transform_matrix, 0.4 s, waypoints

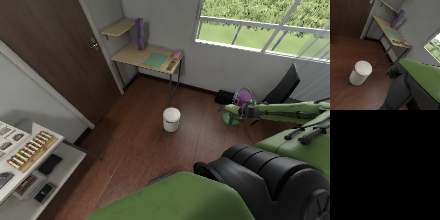R 348 -562 1021, 0 0 -100, 100 0 0, 96, tips 15 -12 123, 21 106 124, 4 106 125, -13 107 122. Base. Head -21 54. Camera 115 -27 1670, 55 -21 -81, -36 -93 0
matrix: 0.000 1.000 0.002 0.348 1.000 0.000 0.001 -0.562 0.001 0.002 -1.000 1.021; gripper: 0.096; thumb: 0.015 -0.012 0.123; index: 0.021 0.106 0.124; middle: 0.004 0.106 0.125; ring: -0.013 0.107 0.122
base: 0.000 0.000 0.000
head: -0.372 0.945

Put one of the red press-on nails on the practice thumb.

matrix: 0.000 1.000 0.000 0.350 1.000 0.000 0.001 -0.562 0.001 0.000 -1.000 1.021
base: -0.017 0.000 -0.001
